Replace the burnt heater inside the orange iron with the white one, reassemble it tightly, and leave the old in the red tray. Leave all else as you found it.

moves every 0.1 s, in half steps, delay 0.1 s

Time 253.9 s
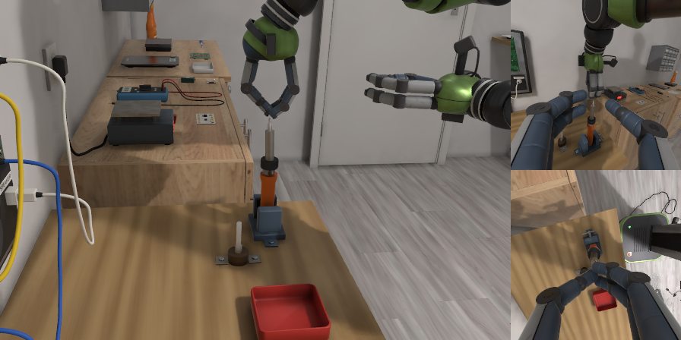C524 R509561459506600504600494498000t500491643i512507644m488507645e604505490 L550545444408499539539500592026t500522645i512479646m488479646e649497359

R503518501m500508501
R504526503i500503500
R503526501
R503524501
R502520499t500501500i500499500
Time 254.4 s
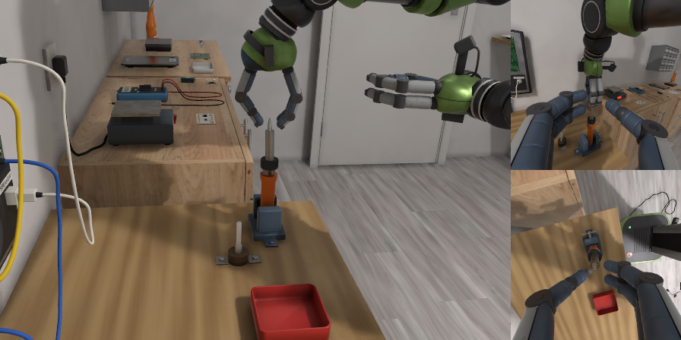C524 R509567460507600504600493498022t500480645i512519646m488519647e603505490 L550545444408499539539500592026t500522645i512479646m488479646e649497359

R502514499
hold
hold
R503500501
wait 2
R501500502
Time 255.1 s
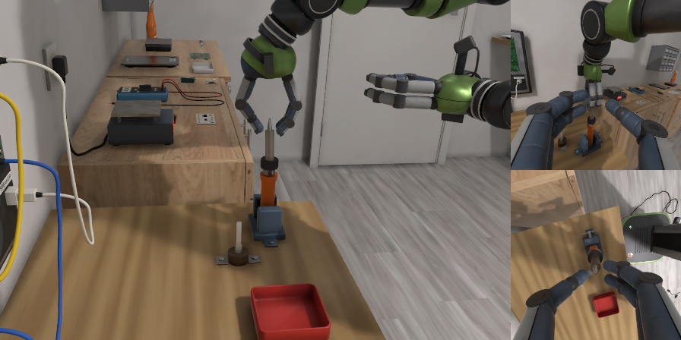C524 R509569459507600504600494498021t500480645i512518647m488519647e603505490 L550545444408499539539500592026t500522645i512479646m488479646e649497359

R502500504
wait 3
Rt500503500i500496500m500496500
Rt500504500i500495500m500495500
R502498499t500504500i500495500m500495500
Rt500504500i500495500m500495500
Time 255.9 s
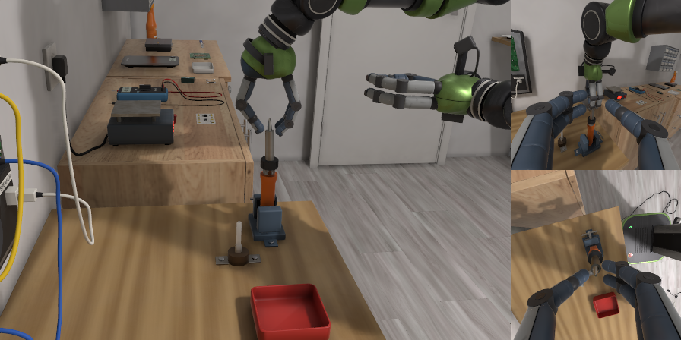C524 R509569460506600504600494498015t500483645i512515647m488516647e603505490 L550545444408499539539500592026t500522645i512479646m488479646e649497359

Rt500504500i500495500m500495500
Rt500504500i500495500m500495500
Rt500504500i500495500m500495500
Rt500504500i500495500m500495500
Rt500502501i500500499m500495500
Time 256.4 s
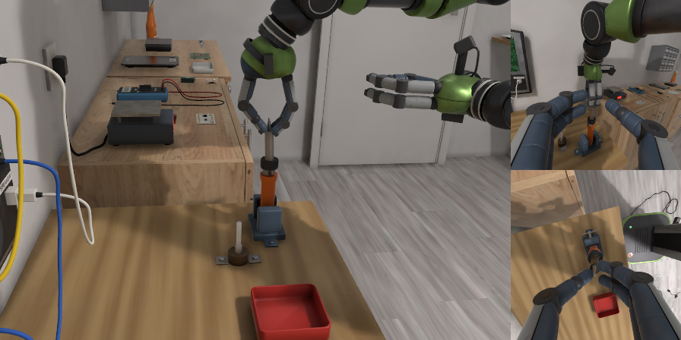C524 R509569459507600504600494498004t500488645i512510647m488509647e603505490 L550545444408499539539500592026t500522645i512479646m488479646e649497359

Rt500503499i500496498m500497499
Rt500504497i500495497m500498498
Rt500506497i500492498m500497498
Rt500506498m500497499
Ri500492497m500497499
